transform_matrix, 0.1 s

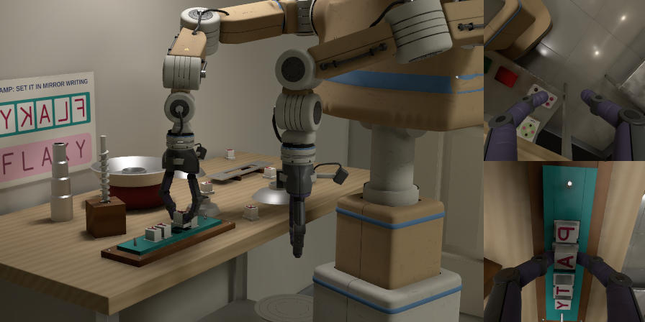R 451 -197 834, 1 -1 -100, -32 95 -1, 21, tips 0 -18 146, 0 19 146. L 442 172 867, 0 0 -100, 58 81 0, 41, tips 0 29 146, 0 -28 146. Base. Camera 1263 1104 1280, -59 -78 -21, -80 60 1
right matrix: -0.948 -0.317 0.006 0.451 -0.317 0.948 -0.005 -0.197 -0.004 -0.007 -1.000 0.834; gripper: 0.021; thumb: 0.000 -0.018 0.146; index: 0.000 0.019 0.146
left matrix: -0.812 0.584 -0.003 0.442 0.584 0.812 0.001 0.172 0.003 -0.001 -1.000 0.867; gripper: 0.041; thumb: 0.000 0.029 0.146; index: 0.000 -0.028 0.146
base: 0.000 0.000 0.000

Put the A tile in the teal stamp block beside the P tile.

right matrix: -0.948 -0.317 0.006 0.451 -0.317 0.948 -0.006 -0.197 -0.004 -0.007 -1.000 0.830; gripper: 0.006; thumb: 0.000 -0.008 0.142; index: 0.000 0.004 0.141
left matrix: -0.811 0.584 -0.004 0.442 0.584 0.811 0.002 0.173 0.004 -0.001 -1.000 0.867; index: 0.000 -0.028 0.147
